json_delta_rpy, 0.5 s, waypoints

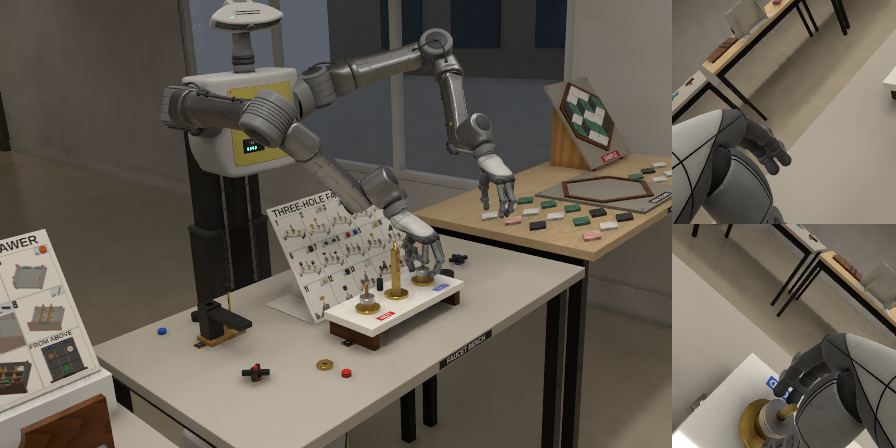R 657 63 97, 0 -1 -100, 99 16 0, 41, tips 14 22 134, 26 79 135, 6 79 135, -11 43 71. L 641 384 172, 0 0 -100, -97 26 0, 61, tips 12 -12 134, 25 -90 135, 7 -90 135, -11 -43 71. Base. Camera 1692 -1122 717, -72 63 -30, 67 74 -6

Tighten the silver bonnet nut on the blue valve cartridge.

{"right": {"position": {"x": -1.0, "y": 2.2, "z": -0.7}, "rotation": {"roll": 0.8, "pitch": 0.2, "yaw": 62.2}, "thumb": {"thumb_x": 0.0, "thumb_y": -0.1, "thumb_z": 0.0}, "index": {"index_x": 0.0, "index_y": -0.9, "index_z": 0.0}, "middle": {"middle_x": -0.1, "middle_y": -0.1, "middle_z": 0.0}, "ring": {"ring_x": 0.0, "ring_y": -0.1, "ring_z": -0.1}}, "left": {"position": {"x": 0.0, "y": 0.0, "z": 0.2}, "thumb": {"thumb_x": 0.0, "thumb_y": 0.2, "thumb_z": 0.0}, "index": {"index_x": 0.0, "index_y": 0.8, "index_z": 0.2}, "middle": {"middle_x": -0.1, "middle_y": 0.5, "middle_z": 0.3}, "ring": {"ring_x": 0.0, "ring_y": 0.2, "ring_z": 0.4}}, "base": {"forward": 0.0, "left": -0.1, "turn_left": 0.0}}
